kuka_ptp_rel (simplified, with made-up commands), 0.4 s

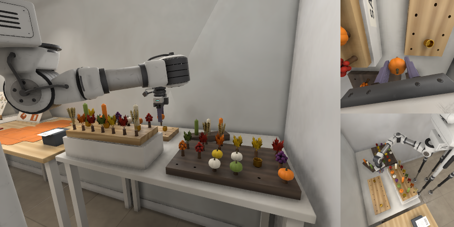R joints 41 95 -92 97 -85 87 -65, 762 75 147, -1 0 -100, 85 52 -1, 40. Torso joints 675. Base. Camera 117 -538 382, 74 63 -23, 64 -77 -5

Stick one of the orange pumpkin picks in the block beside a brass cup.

PTP_REL {A1 -11.82, A2 -2.48, A3 -2.54, A4 -11.06, A5 -1.54, A6 -1.51, A7 0.74}
GRIP(33.5)
